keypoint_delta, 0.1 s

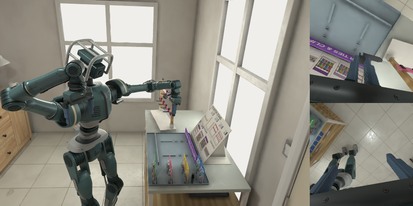R -304 424 844, 0 100 -1, -52 0 -85, 110. L 163 673 1460, 1 100 0, -29 0 96, 12. Base. Camera 933, 1 38 92, 100 -3 0

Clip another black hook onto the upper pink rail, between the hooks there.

R500500500 L490483540499500488498500514
